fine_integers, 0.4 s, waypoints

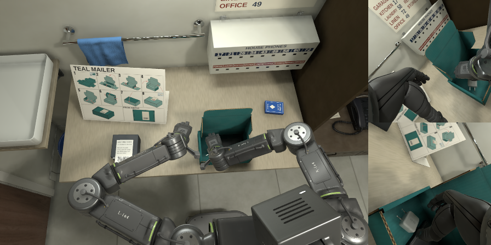R 465 60 879, 11 -23 -97, 96 28 4, 51, tips 13 7 104, 17 71 106, 4 71 106, -10 71 102, -24 73 92. L 449 184 1050, 0 0 -100, -94 35 0, 81, tips 13 11 103, 18 -88 105, 3 -89 106, -10 -90 102, -24 -88 86. Base. Camera 98 213 2052, 39 -3 -92, -8 -100 -1
46487,5966,87867,17512,23226,-1793,5118,1303,728,10439,1741,7121,10575,374,7090,10565,-1005,7065,10195,-2365,7306,9162,44924,18393,105032,17905,-25776,7,8060,1289,1055,10315,1768,-8812,10457,276,-8919,10557,-1036,-9047,10210,-2380,-8807,8552,0,0,0

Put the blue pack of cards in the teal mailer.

48312,-5480,101964,19203,22569,-1396,5162,1310,737,10441,1737,7140,10575,378,7108,10567,-1002,7082,10196,-2359,7324,9157,44912,18383,105051,17905,-25772,-10,8060,1298,1100,10283,1771,-8999,10419,281,-8923,10552,-1041,-9044,10213,-2356,-8855,8522,19,17,1
